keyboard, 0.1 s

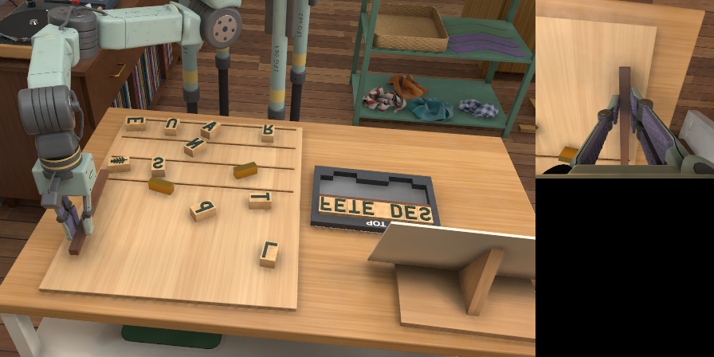R -316 675 665, 0 100 0, -100 0 0, 15. Base. Camera 728, 2 64 77, 100 -3 0

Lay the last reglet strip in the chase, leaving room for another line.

> d4 r8 w1 x6
